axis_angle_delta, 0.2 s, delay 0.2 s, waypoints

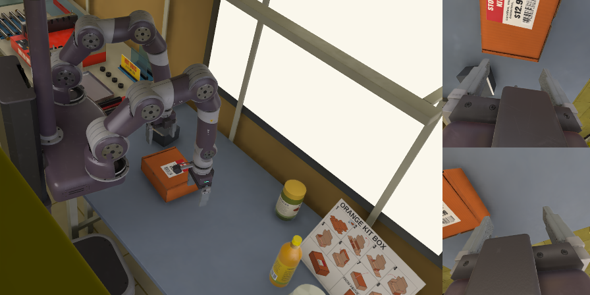R 386 -231 162, 1 0 -100, -10 -100 -1, 94. L 389 80 176, 1 -1 -100, -100 -7 -1, 94. Base. Camera -300 -1107 1358, 49 58 -65, 84 -52 17

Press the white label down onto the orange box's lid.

right position: 0.0 -0.2 -0.1; rotation: -0.13 -0.03 0.99 0.5
left position: 0.1 0.0 0.0; rotation: 0.34 0.27 0.90 0.8
